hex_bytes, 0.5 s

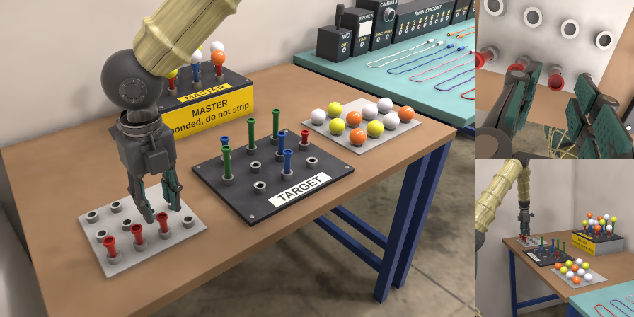R -160 430 503, -1 100 0, 83 1 57, 40. Camera 514, -2 56 83, 100 4 0

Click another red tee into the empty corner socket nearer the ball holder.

805817964800800801A59
